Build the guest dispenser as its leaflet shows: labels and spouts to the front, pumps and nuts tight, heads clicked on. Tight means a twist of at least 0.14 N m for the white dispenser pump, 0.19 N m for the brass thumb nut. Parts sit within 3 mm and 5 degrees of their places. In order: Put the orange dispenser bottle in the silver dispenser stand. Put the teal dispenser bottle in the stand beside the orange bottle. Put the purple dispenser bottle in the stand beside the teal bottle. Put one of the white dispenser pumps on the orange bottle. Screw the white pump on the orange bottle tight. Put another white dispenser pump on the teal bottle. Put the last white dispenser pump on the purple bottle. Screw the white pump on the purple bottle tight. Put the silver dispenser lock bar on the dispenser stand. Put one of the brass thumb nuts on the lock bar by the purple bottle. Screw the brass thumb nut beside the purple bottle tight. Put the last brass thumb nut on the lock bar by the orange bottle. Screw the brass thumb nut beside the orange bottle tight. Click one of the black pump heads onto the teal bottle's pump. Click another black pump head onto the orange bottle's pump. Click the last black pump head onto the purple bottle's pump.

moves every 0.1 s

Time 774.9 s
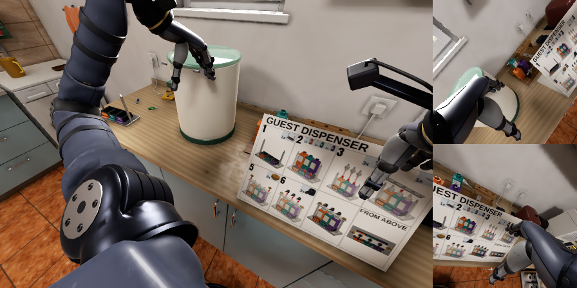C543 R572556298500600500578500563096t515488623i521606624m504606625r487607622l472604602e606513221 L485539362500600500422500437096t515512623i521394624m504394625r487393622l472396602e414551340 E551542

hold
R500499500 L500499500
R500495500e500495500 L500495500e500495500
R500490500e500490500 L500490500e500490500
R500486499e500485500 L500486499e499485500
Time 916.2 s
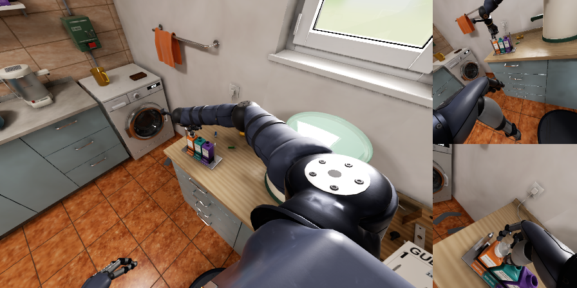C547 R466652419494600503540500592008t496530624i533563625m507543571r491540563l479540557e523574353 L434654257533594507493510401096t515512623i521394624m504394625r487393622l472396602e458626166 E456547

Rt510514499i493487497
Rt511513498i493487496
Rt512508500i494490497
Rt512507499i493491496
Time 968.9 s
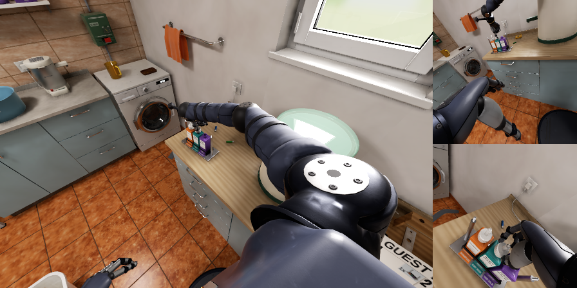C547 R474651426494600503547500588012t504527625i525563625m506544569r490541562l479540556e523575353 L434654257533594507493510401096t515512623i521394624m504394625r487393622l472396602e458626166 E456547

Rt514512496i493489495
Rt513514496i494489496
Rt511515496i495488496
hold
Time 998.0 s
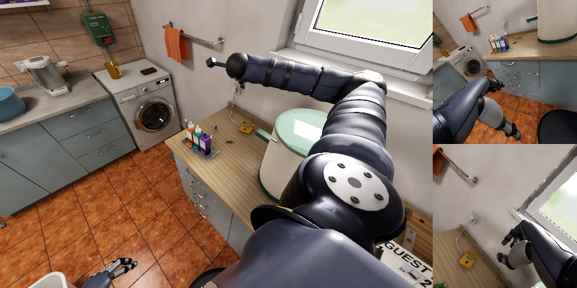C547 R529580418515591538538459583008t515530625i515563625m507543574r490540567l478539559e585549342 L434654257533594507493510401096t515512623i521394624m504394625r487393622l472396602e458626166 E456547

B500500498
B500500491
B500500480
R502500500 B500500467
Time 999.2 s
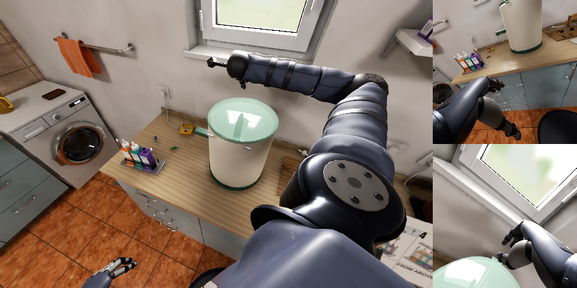C547 R530580417516591537538459583008t515530625i515563625m507543574r490540567l478539559e582549344 L434654257533594507493510401096t515512623i521394624m504394625r487393622l472396602e459626165 E456547

B500500427
B500500432
B500500439
B500500447
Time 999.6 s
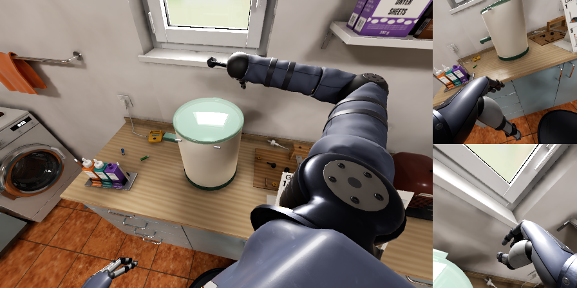C547 R530580417515591538538460583008t515530625i515563625m507543574r490540567l478539559e583549343 L434654257533594507493510401096t515512623i521394624m504394625r487393622l472396602e459626165 E456547

B500500457
R498500500 B500500468
B500500479
R498500500 L499500499
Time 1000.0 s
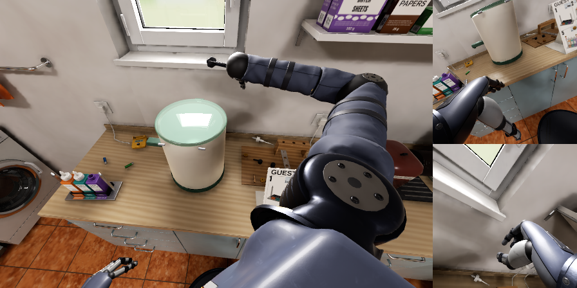C547 R530580418515591538538459583008t515530625i515563625m507543574r490540567l478539559e585549342 L434654257533594507493510401096t515512623i521394624m504394625r487393622l472396602e458626166 E456547

R497500500
hold
hold
hold
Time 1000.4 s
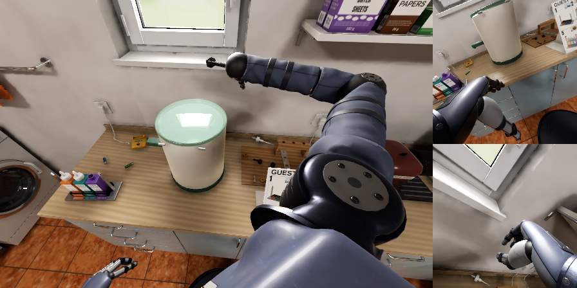C547 R529580418515591538538459583008t515530625i515563625m507543574r490540567l478539559e585549342 L434654257533594507493510401096t515512623i521394624m504394625r487393622l472396602e458626166 E456547

hold
hold
R500504500e500504500 L500504500e500504500
R499512500e500512500 L500512500e500512500
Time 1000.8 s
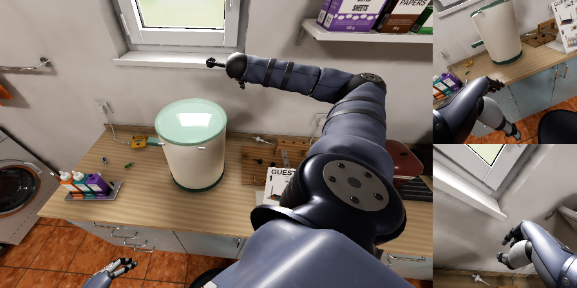C547 R529580418515591538538459583008t515530625i515563625m507543574r490540567l478539559e585548343 L434654257533594507493510401096t515512623i521394624m504394625r487393622l472396602e458625166 E456547

R500520500e500519500 L500520500e500519500
R500524500e500522500 L500524500e501521500
R500525500e500521500 L500525500e501520500
R500522500e500520500 L500522500e500520500
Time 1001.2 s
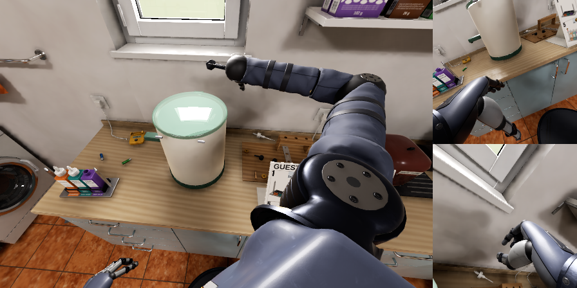C547 R529582418516591537538459583008t515530625i515563625m507543574r490540567l478539559e585548342 L434656257533594507493510401096t515512623i521394624m504394625r487393622l472396602e458625166 E456547

R500515500e500520500 L500516499e499520500
R500507499e500514500 L500507499e498515500
Le499506500
hold
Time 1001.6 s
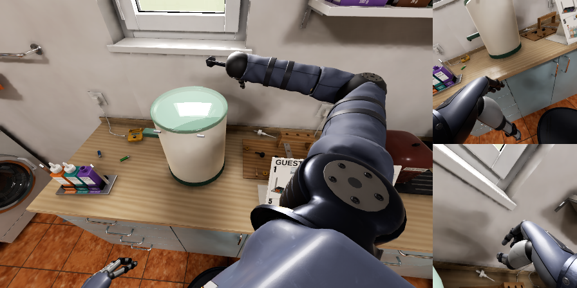C547 R529580418515591538538459583008t515530625i515563625m507543574r490540567l478539559e585549342 L434654257533594507493510401096t515512623i521394624m504394625r487393622l472396602e458626166 E456547

hold
L500501500
R501501500
R509506501499501500500
R520513502497501500500
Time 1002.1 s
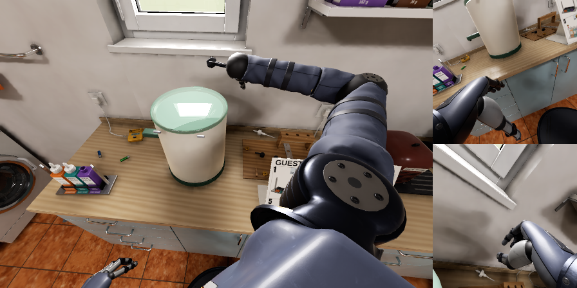C547 R531581418516592537539460583008t515530625i515563625m507543574r490540567l478539559e586549342 L434654257533594507493510401096t515512623i521394624m504394625r487393622l472396602e458626166 E456547

R532522504495502499500
R540529507494502499500
R543539511494503498500
R543547514495504497500
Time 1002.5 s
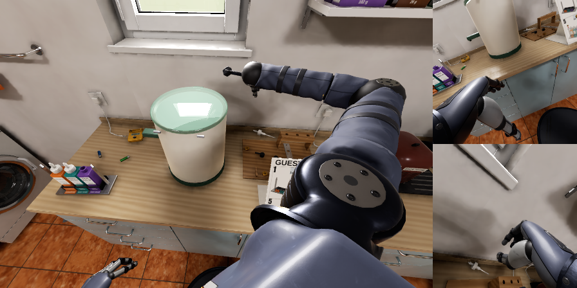C547 R547594421519594529541466585008t515530625i515563625m507543574r490540567l478539559e592550337 L434654257533594507493510401096t515512623i521394624m504394625r487393622l472396602e457626166 E456547

R538554514497503497500
R532558513499503496500
R527562509500503495500
R522564506502502495500
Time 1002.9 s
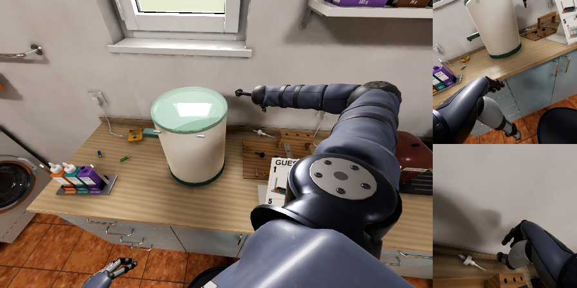C547 R561615426525594524543467584008t515530625i515563625m507543574r490540567l478539559e591552338 L434654257533594507493510401096t515512623i521394624m504394625r487393622l472396602e458626166 E456547

R517566504503502495500
R514566503502502496500e472519519
R511559502502501497500
R509549503502500498500
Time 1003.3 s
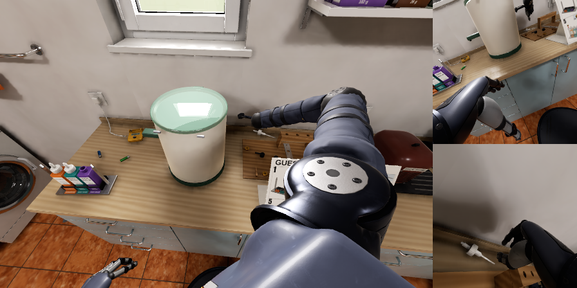C547 R569644428532591526543462582008t515530625i515563625m507543574r490540567l478539559e580560345 L434654257533594507493510401096t515512623i521394624m504394625r487393622l472396602e458626166 E456547

R508538502501500499500
R506525503
R503513502
hold
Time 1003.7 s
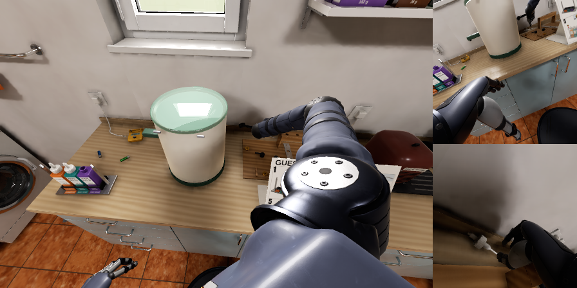C547 R573659429533590527543460581008t515530625i515563625m507543574r490540567l478539559e574567347 L434654257533594507493510401096t515512623i521394624m504394625r487393622l472396602e458626166 E456547

R500500500
hold
hold
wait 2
R501504501
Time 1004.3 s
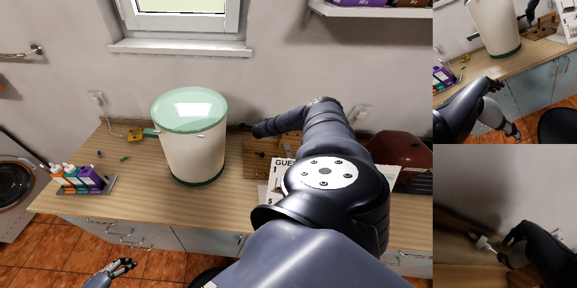C547 R573659429533590527543460581008t515530625i515563625m507543574r490540567l478539559e574567347 L434654257533594507493510401096t515512623i521394624m504394625r487393622l472396602e458626166 E456547

R503509504501499500500
R505513506501498501500
R506516506501498502500
R506516506
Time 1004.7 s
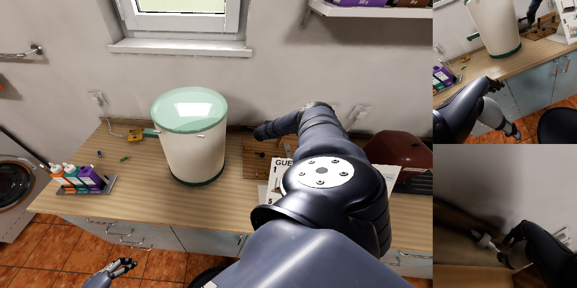C547 R575665432531591529541460581008t515530625i515563625m507543574r490540567l478539559e571571347 L434654257533594507493510401096t515512623i521394624m504394625r487393622l472396602e458626166 E456547

R505515505
R504512504
R503509503
hold
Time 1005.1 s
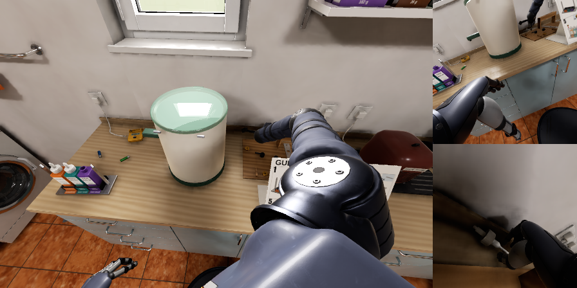C547 R577670434531590530541459581007t515531624i515563625m507543574r490540567l478539559e567577347 L434654257533594507493510401096t515512623i521394624m504394625r487393622l472396602e458626166 E456547

R500502500
hold
hold
Rt500498500
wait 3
Rt500502501i500497501
Rt500503500
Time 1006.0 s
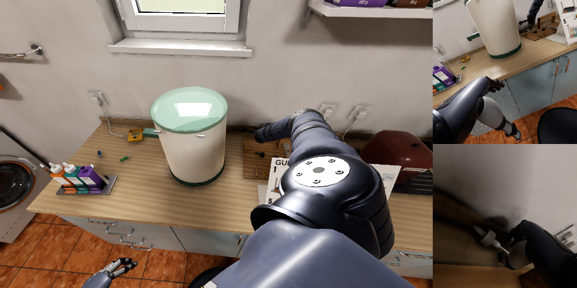C547 R577670434531590530541459581007t515531624i515563625m507543574r490540567l478539559e566577348 L434654257533594507493510401096t515512623i521394624m504394625r487393622l472396602e458626166 E456547

Rt500504500i500495500
Rt500505500i501493499
Ri501493499
Rt500504500
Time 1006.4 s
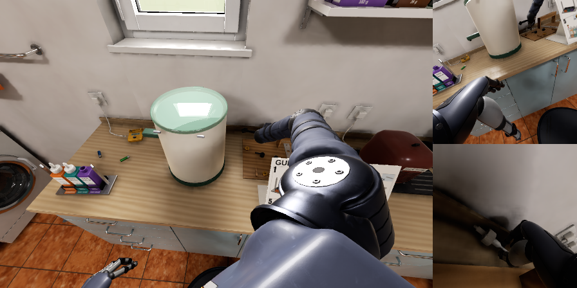C547 R577670434531590529541459581000t515537624i516556625m507543574r490540567l478539559e566577347 L434654257533594507493510401096t515512623i521394624m504394625r487393622l472396602e458626166 E456547

Rt500504500i500496500
Rt500502499i500498499r500500499
Rt501507497i501493497m500500498r500500498l501500499
Rt501512495i502488495m500500497r500500497l501500497
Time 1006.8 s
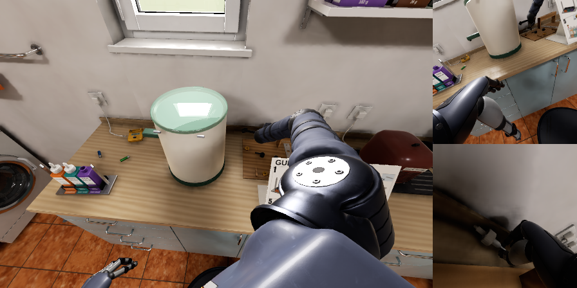C547 R577670434531590530541459581000t515538624i516554625m506543574r490540566l479539559e566577347 L434654257533594507493510401096t515512623i521394624m504394625r487393622l472396602e458626166 E456547

Rt501513495i502488495m500500497r500500497
Rm500500497r500500497l501500497
Rt502511496m500500497r500500497
Rm500500497r500500497l500500498
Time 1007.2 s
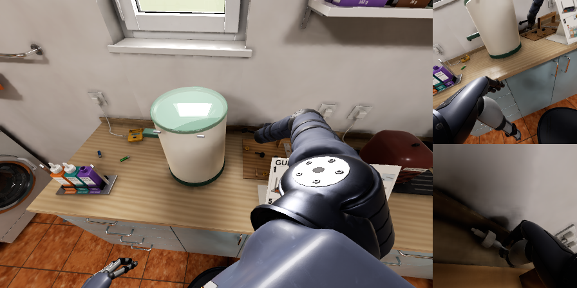C547 R577670434531590530541459581000t515540623i517552624m507544570r490540562l479539556e566577347 L434654257533594507493510401096t515512623i521394624m504394625r487393622l472396602e458626166 E456547

Rm500500497r500500497l500500498
R500499499
R498495497m500500497r500501497l500501498
R495489495
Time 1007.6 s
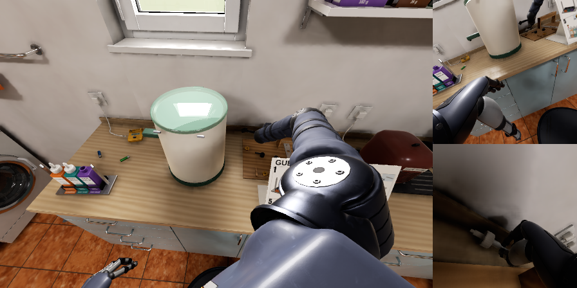C547 R576669433531590529541459581000t515540623i517552624m507544566r490540558l479540553e567576347 L434654257533594507493510401096t515512623i521394624m504394625r487393622l472396602e458626166 E456547

R493485493m500500497l500501498
R492483492
R493485492m500501498r500501499l500501499
R494488493e507488500
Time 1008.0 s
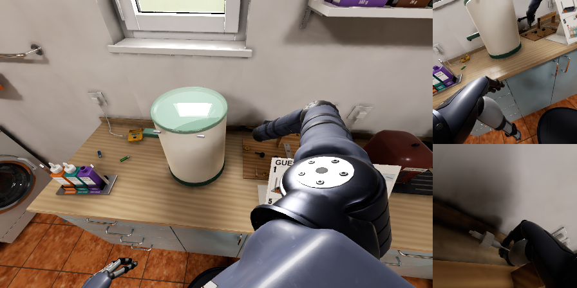C547 R573662429531590530541459581000t515540623i517552624m507544563r490541557l478541551e572570347 L434654257533594507493510401096t515512623i521394624m504394625r487393622l472396602e458626166 E456547

R496493496
Rr499501499
hold
hold
hold
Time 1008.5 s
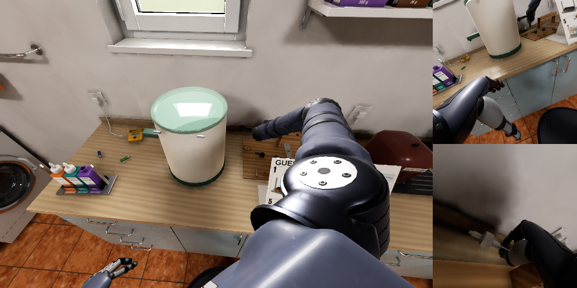C547 R572661429531590530541459581000t515540623i517552624m507545563r490542556l478542551e573568347 L434654257533594507493510401096t515512623i521394624m504394625r487393622l472396602e458626166 E456547

R499502499500497501500
R498503498499493501500
R498504496498489502500
R498505495498486504500
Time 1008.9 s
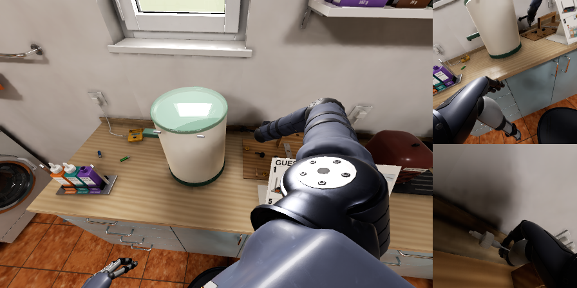C547 R571663428526591531534461586000t515540623i517552624m507545563r490542556l478542551e576567346 L434654257533594507493510401096t515512623i521394624m504394625r487393622l472396602e458626166 E456547

R498505492496482505500
R498505490493479505500
R498504487491476505500
R499503486489475505500
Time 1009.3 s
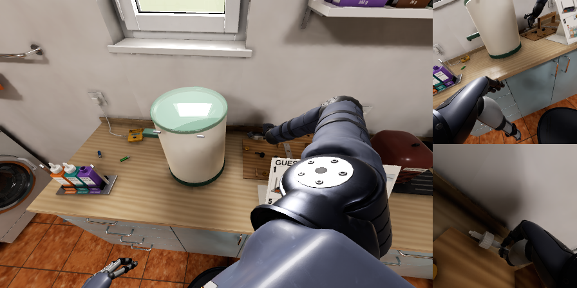C547 R569665425513595529513470594000t515540623i517552624m507545563r490542556l478542551e583563342 L434654257533594507493510401096t515512623i521394624m504394625r487393622l472396602e458626166 E456547

R502503486488478503500
R503503487489483502500
R503503491492489501500
R503504493495493500500
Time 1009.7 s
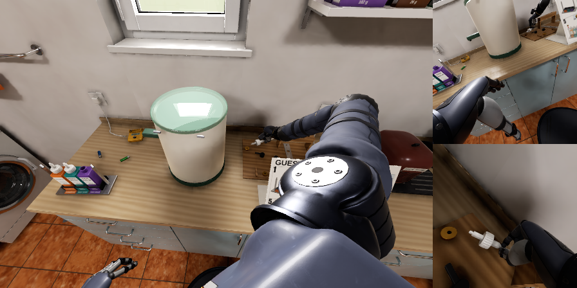C547 R570667418502599515484485598000t515540623i517552624m507545563r490542556l478542551e587561340 L434654257533594507493510401096t515512623i521394624m504394625r487393622l472396602e458626166 E456547

R502504496497496500500
R501505497
hold
hold
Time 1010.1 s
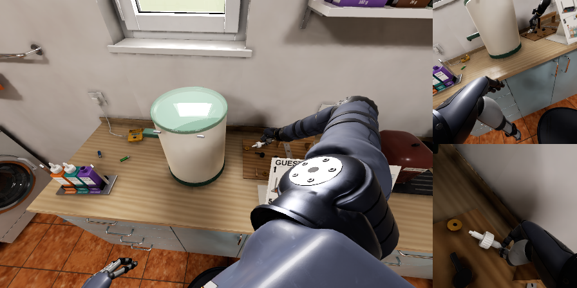C547 R571669416502599511480489597000t515540623i517552624m507545563r490542556l478542551e587562339 L434654257533594507493510401096t515512623i521394624m504394625r487393622l472396602e458626166 E456547

hold
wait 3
Rt502508497i501493497r500501500
Rt501503499i501497499
R500500500t500499500i500501500r500499500
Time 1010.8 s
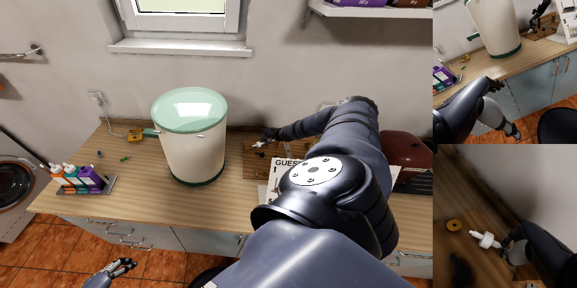C547 R571669417502599512480489597000t515539623i517552624m507545563r490543556l478542551e587562339 L434654257533594507493510401096t515512623i521394624m504394625r487393622l472396602e458626166 E456547

Rt500498500i500502500r500499500
Rt500497500i499503500
Rt500496500i499504500
Rt500492500i499509500m500500502r500500503l500500503
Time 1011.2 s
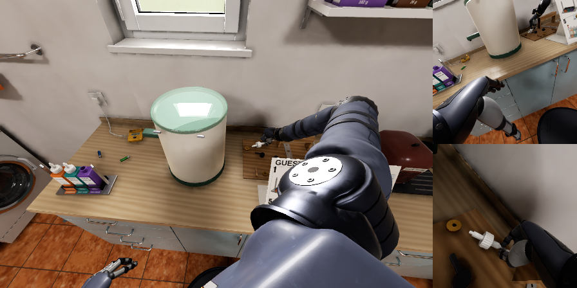C547 R571669417502599512480489597000t515536623i516556624m507545563r490542556l478542551e587562339 L434654257533594507493510401096t515512623i521394624m504394625r487393622l472396602e458626166 E456547

Rt500493501i499508501m500499507r500499504l500499503
Ri499507501m500499505r500499507l501498506
Rm500498505l500499503
Rm500499504r500500504l500500503
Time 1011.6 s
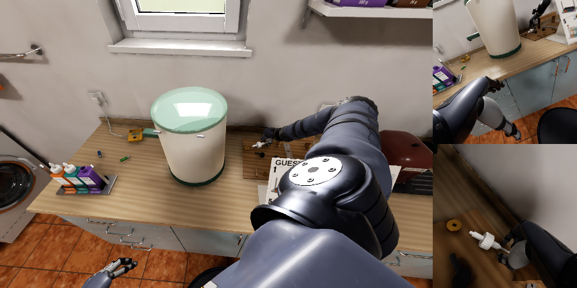C547 R571669417502599512480489597010t515529624i515565625m507543569r490540563l478540557e587562339 L434654257533594507493510401096t515512623i521394624m504394625r487393622l472396602e458626166 E456547

Rr500500502l500500502
Rt500499500r500500502
Rm499501502
Rl501500501
R500499500t501496500i500504500
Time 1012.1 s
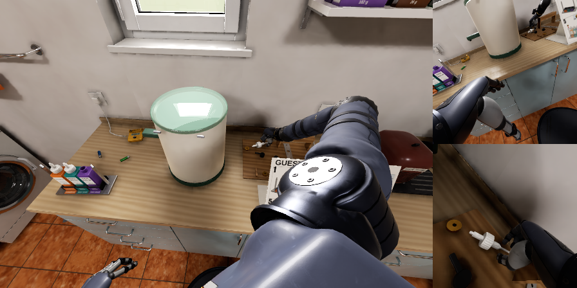C547 R571669417502599512480489597011t515528624i515566625m506543573r490541566l479540559e587562339 L434654257533594507493510401096t515512623i521394624m504394625r487393622l472396602e458626166 E456547

R500493500t501489500i500511500l500499501
R500487500m500500501l500499501
R499486500501500499500t500493500i500507500
R497489499501499497500
